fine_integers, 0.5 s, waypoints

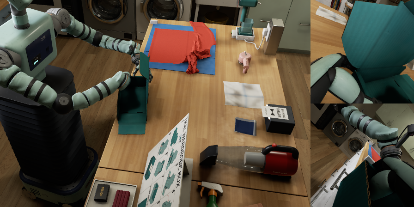R 449 174 922, -6 31 -95, -15 94 32, 8, tips 13 31 104, 18 50 105, 4 53 105. L 526 194 962, 7 -94 -34, -96 -15 22, 68, tips 14 1 104, 18 -79 106, 4 -79 105. Base. Camera 1010 -1021 1966, -23 70 -67, 94 33 2
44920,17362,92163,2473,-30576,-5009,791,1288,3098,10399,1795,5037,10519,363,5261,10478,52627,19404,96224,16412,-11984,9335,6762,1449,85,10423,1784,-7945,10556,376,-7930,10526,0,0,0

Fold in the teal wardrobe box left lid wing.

44971,17414,92162,2381,-30533,-5124,0,1485,3997,10095,1694,4345,10225,363,4809,10274,53408,20022,99221,16384,-12124,9376,6668,88,42,10315,1706,-7953,10558,362,-7999,10526,-10,-1,1
